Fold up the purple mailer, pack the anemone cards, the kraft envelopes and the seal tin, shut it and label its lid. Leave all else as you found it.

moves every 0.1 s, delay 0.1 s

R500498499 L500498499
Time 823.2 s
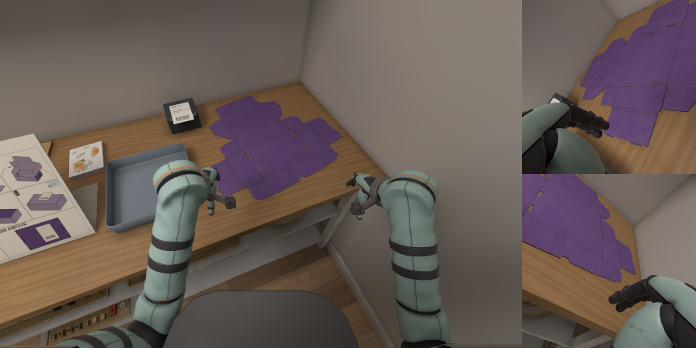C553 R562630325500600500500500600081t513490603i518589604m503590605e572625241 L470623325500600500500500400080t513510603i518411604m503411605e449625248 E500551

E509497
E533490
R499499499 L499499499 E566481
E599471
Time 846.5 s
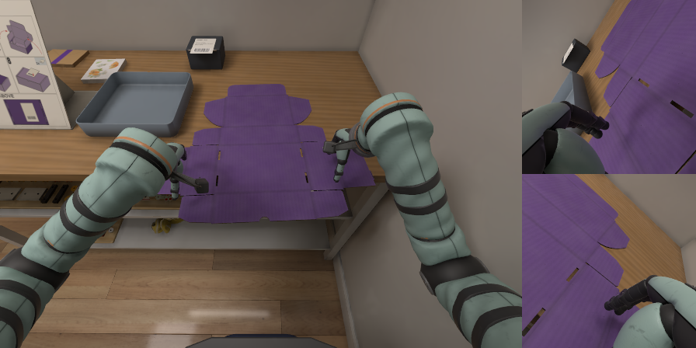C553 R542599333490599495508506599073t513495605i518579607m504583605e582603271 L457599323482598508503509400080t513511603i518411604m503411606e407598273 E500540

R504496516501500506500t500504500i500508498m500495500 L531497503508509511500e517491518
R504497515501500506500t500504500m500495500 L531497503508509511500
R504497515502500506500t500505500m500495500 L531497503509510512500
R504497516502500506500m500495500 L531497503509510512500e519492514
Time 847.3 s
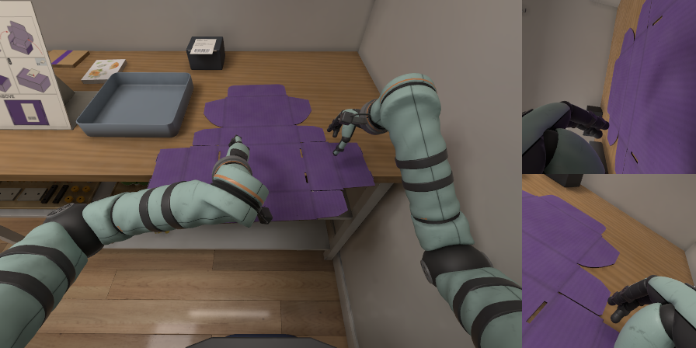C553 R545598348472596498507504600060t513506605i518587605m504571605e582601274 L484597329456580541468529410080t513511603i518411604m503411606e423590287 E500540

R504497516501500506500t500504500m500495500 L529498503509510511500e517477517
R503496516501501506500t500504500m500495500 L528500503508510511500
R503496516502501506500t500504500m500495500 L524505501507509510500
R503497516502500506500t500504500m500495500 L519510498506507508500
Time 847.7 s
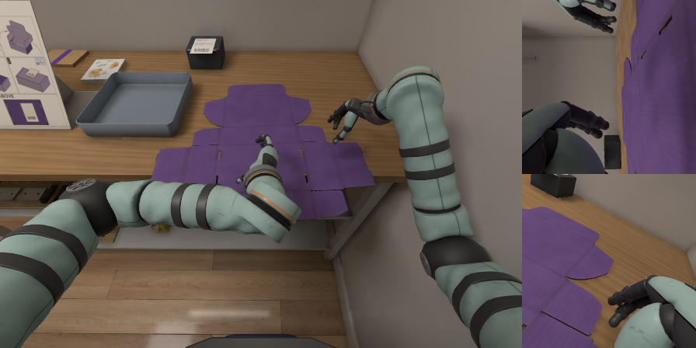C553 R547597356464593499507504600052t513511605i518587605m504564605e582599276 L496597331450565558450532420080t513511603i518411604m503411606e432582293 E500540

R503497515502500506500m500495500 L512512497504505505500
R503497515502500506500t500503500m500495500 L506512497502503502500
R503497516502500505500t500503500m500495500 L501510497
R503497516501500505500t500503500m500495500 L499509498e499497501
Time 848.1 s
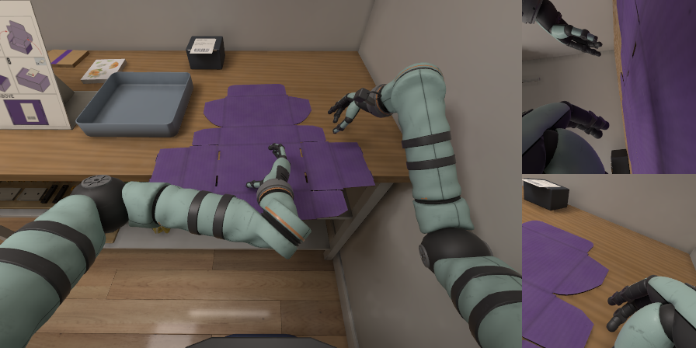C553 R548596363455589501506502600046t513514605i518587605m504558605e581597278 L501603331450558564443533425080t513511603i518411604m503411606e436580294 E500540

R503497516501501506500t500503500m500495500 L499509499
R503497516502501506500t500503500m500495500 L499508499
R502498516502501507500t500503500m500495500 Lt502500500
R502499516502501508500t500503500m500495500 L499500499
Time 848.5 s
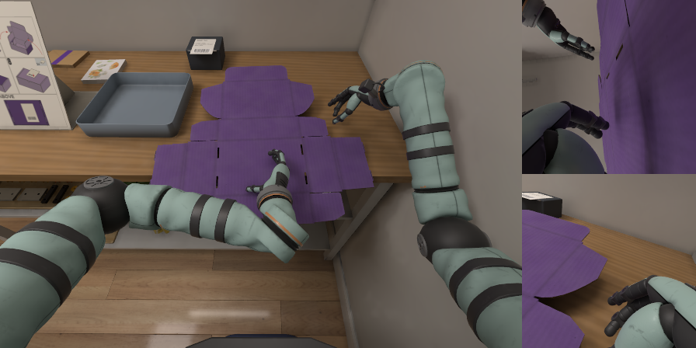C553 R550596370448586502506501600040t513517605i518587605m504553605e580593282 L501607331450558564443533425080t511510603i518411604m503411606e436581294 E500540

R502501516502501509500t500503500m500495500 Lt503500500
R501503515502502509500t500503500m500495500
R500504515502503510500t499504500m500495500
R500506515502503512500t499504500m500495500 Lt504501500
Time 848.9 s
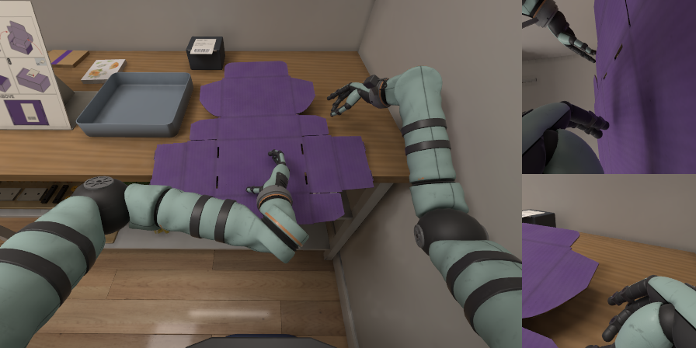C553 R550597379436577505508500600033t513521605i518587605m504546605e578591284 L501607330450558564443533425080t511510603i518411604m503411606e436581294 E500540

R499507514502503513500t500504500
R499507513502503512500t500504500
R499507513502503512500
R498508514502503513500t500504500 Lt504500500
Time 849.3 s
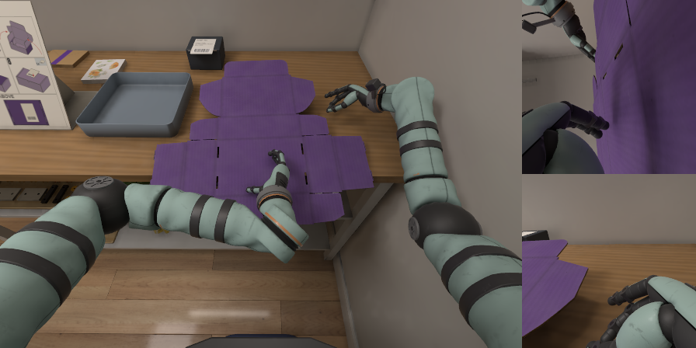C553 R550600386423563510512500599026t513526605i518587605m504542605e576589286 L501607330450558564442533425080t512511603i518411604m503411606e436581294 E500540

R498508514502504513500t500504500
R496508512501504512500t500504500
R487504506501502507500t500504500
R477500500t500504500
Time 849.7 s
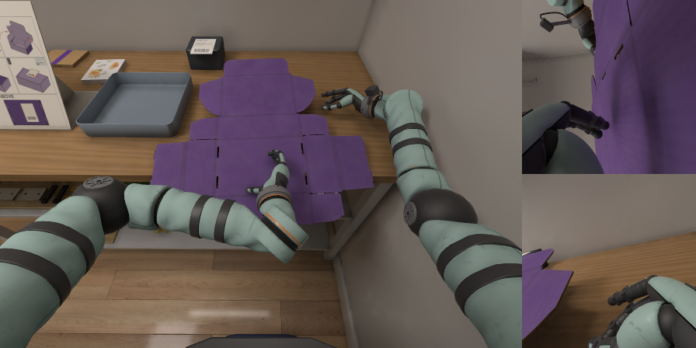C553 R548604392413547514516500599022t513530605i518587605m504542605e572584290 L501607330450558564442533425080t513511603i518411604m503411606e436581294 E500540

R471499497t500504500
R470499496t500505500 Lt503499500
R470499496t500503499i500498501m500499500
R473499497t501515493i500488503m500494497 L500499499499500500500
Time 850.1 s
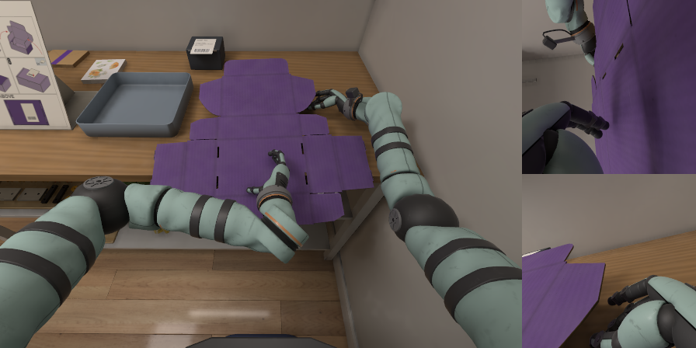C553 R536605392413547515517500599017t513535605i518587605m504542605e567587289 L501607330450558564442533425080t513511603i518411604m503411606e436581294 E500540

R484498497t500502500i500496500m500499500 L500499500496500503500t505498500
Ri500499499 L501499501492500506500t504498500
Ri500503498 L502500501490500508500t503497500
Ri500503498 L502499500489500508500t502497500
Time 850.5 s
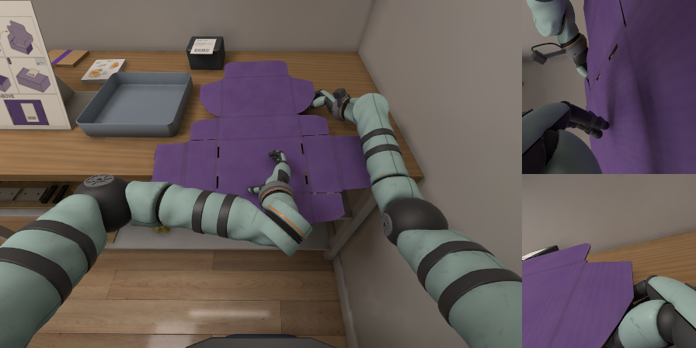C553 R531605392413547515517500599009t514539604i517579607m504541605e564589288 L501607331446560559441522423080t516509603i518411604m503411606e437580294 E500540

Ri500503498 L501499500488500508500t499500501
Ri500503498 L500499500489500509500t497502501e507490505
Rt499500500i500505499 L500500501489500509500t496503500e508485507
R500497498t501516493i500496501m500495497 L501501501489500508500
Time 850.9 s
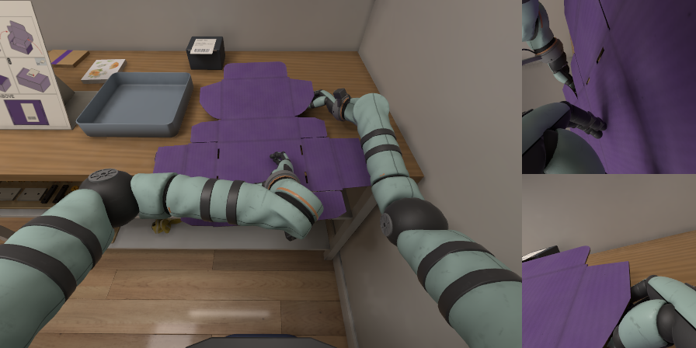C553 R531605392413547515517500599009t514538604i517579607m504541605e564589288 L502607331438561549439501421080t515509604i515409603m503411606e441578295 E500540

R500489494500496502500t503529482i500484501m500490493 Li503502501
R500481488500492503500t505534474i499475500m501487491 L499502500497500502500i506502501
R499478483500488502500t504523481i500480499 L498502500i508502501
R497479480500486501500t501508494i500490500m500497498
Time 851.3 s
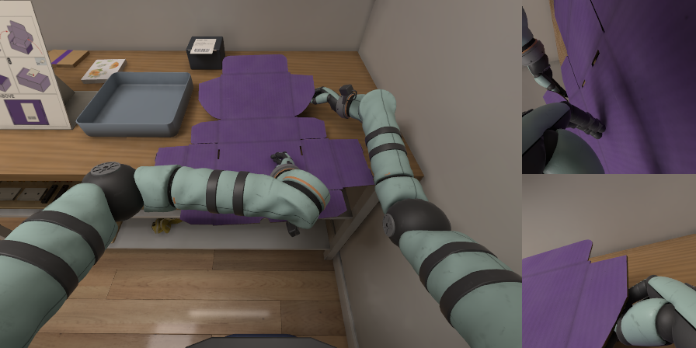C553 R531600388411544508509500600000t515561592i517566608m504531599e565589288 L502607331435561545439493421080t513510603i512410603m503411606e443575297 E500540

R495481478500484499500t500500501i500495499m500502502 Li509503501
R494485477500482497500t500494504i500496497m500505504
R492489477501482496500t500496502i500494497 Li509503501
R491493477501482496500t502508493i500484495m500497498 Li508503502
